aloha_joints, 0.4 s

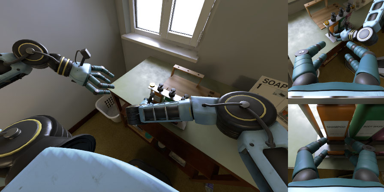R joints 92 -20 -116 87 -131 90 35, 443 127 51, 76 -11 -64, -15 -99 0, 42, tips 18 -29 131, 19 29 131, -19 29 132, -19 -29 131. L joints 83 129 -70 139 -41 59 -138, 329 302 251, 48 -60 -64, -78 -62 1, 49, tips 18 33 131, 19 -32 131, -19 -33 131, -19 33 131. Torso joints 600. Base. Camera 121 36 535, 57 28 -77, 44 -90 0
[1.445, 2.251, -1.227, 2.427, -0.715, 1.023, -2.413, 0.44, 0.018, 0.033, 0.131, 0.019, -0.032, 0.131, -0.019, -0.033, 0.131, -0.019, 0.033, 0.131, 1.610, -0.341, -2.020, 1.521, -2.286, 1.564, 0.609, 0.37, 0.018, -0.029, 0.131, 0.019, 0.029, 0.131, -0.019, 0.029, 0.132, -0.019, -0.029, 0.131, 0.600, 0.000, 0.000, 0.000]

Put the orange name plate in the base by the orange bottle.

[1.445, 2.251, -1.227, 2.427, -0.715, 1.023, -2.413, 0.45, 0.018, 0.033, 0.130, 0.019, -0.034, 0.130, -0.019, -0.034, 0.131, -0.019, 0.033, 0.131, 1.610, -0.341, -2.020, 1.522, -2.286, 1.564, 0.608, 0.46, 0.018, -0.034, 0.131, 0.019, 0.034, 0.131, -0.019, 0.029, 0.130, -0.019, -0.029, 0.130, 0.600, 0.000, 0.000, 0.000]
